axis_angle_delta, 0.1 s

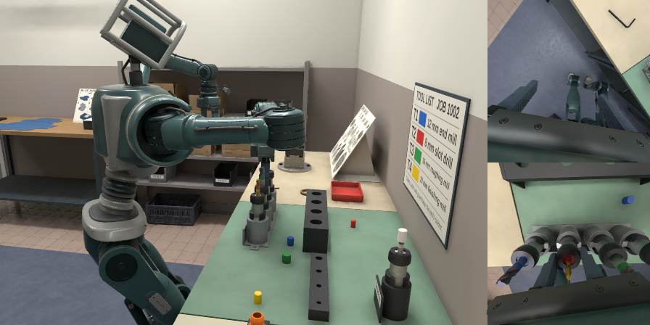R 365 -174 133, 0 0 -100, -41 -91 0, 40. L 341 239 231, 0 0 -100, 0 -100 0, 110. Base. Camera -183 -1179 512, 41 87 -27, 90 -43 0

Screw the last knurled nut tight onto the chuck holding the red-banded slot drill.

right position: 0.1 0.0 0.0; rotation: 0.03 0.06 -1.00 0.5; gripper: 5.1
left position: 0.0 0.0 0.0
base: 0.0 0.0 0.0
